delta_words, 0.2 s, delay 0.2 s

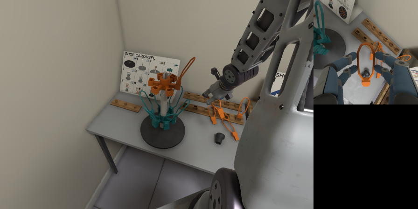R 273 471 541, 3 86 50, 91 -23 34, 42, tips 19 -28 147, 18 30 147, -18 29 147, -18 -29 147. Base. Head -19 44. Camera 698, 0 69 72, 100 0 0

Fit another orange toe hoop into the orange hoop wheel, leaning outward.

R left 9 up 106 away 7 tipaway 16 ccw 4 tipleft 4 close 15t500503500i500494499m500495499r500504499 B500500500
